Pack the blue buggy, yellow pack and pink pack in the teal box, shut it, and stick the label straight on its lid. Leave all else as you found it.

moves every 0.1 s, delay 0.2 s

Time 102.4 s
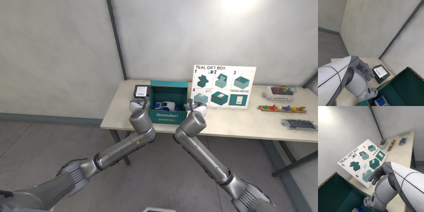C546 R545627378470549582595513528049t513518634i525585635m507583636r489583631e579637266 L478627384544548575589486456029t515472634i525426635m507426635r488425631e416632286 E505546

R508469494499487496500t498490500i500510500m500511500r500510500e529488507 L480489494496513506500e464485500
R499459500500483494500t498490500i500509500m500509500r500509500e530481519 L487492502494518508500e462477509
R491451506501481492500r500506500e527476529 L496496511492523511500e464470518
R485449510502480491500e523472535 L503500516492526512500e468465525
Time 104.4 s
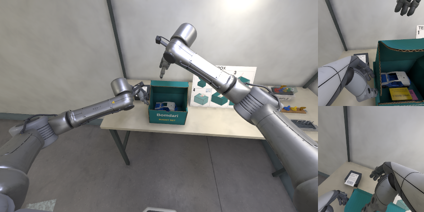C546 R503589404465593494510510599085t510500634i525601636m507601636r488602632e580574324 L481635395550587498517488402030t515472634i525426635m507426635r488425631e392596311 E505546

hold
R500500499500500500500 L501499499
hold
hold
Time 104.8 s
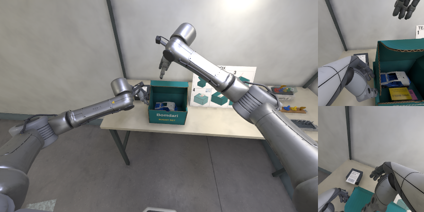C546 R503590405465593492508512599085t510500634i525601636m507601636r488602632e578573325 L481634395550587498517488402030t515472634i525426635m507426635r488425631e392596312 E505546

hold
hold
R502499498
R503499497 L502498499
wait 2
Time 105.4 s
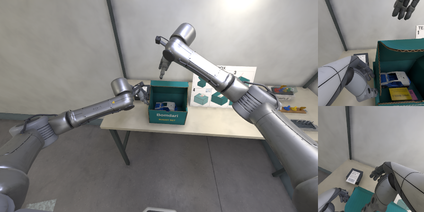C546 R503590405465593491508512599085t510500634i525601636m507601636r488602632e578573324 L481635395550587498517488402030t515472634i525426635m507426635r488425631e392596312 E505546

hold
R501505498 L501503498
R502511497 L501508498
R503517497 L502511498
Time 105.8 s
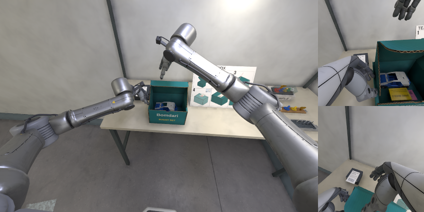C546 R503591404465593492508512599085t510500634i525601636m507601636r488602632e578573324 L482634395550587498517488402030t515472634i525426635m507426635r488425631e392596312 E505546

R503520497 L503512499
R502520495498500500500 L503511498
R501518491496500500500 L503510498
R500517487494500501500 L501507498500500501500
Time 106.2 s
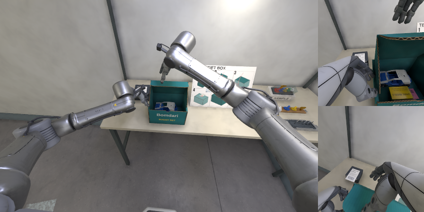C546 R504598404465593491508512599085t510500634i525601636m507601636r488602632e579577323 L482639395550587498517488402030t515472634i525426635m507426635r488425631e393598311 E505546

R499520484494500501500t500500499
R500523483 Lt500501500
R500522483e507514493 Lt500502500
R500521484502500500500
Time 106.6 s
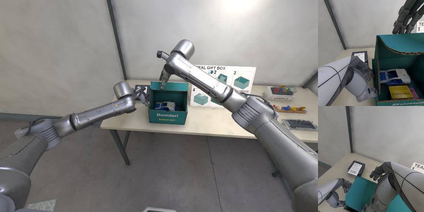C546 R503606399464592484508520598084t510501634i525601636m507601636r488602632e580582322 L482640395550587498517488402029t515471634i525426635m507426635r488425631e394599312 E505546

R499521484506500499500
R500518486512500499500 Lt500501501
R500517487516500499500m499500500
R500518489518500499500
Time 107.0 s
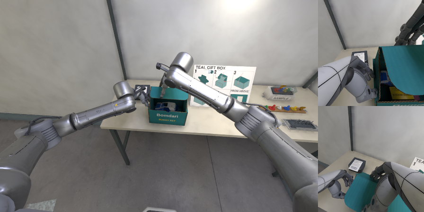C546 R503614393465593490508514599086t510500633i525601636m507602635r489603631e583589318 L482640395550587498517488402030t515472634i525427635m507426635r488425631e394598312 E505546

R500519491519500499500r500498500
R500519495518500499500m500499500
R500519499516499499500
R500517505510499500500t500501501
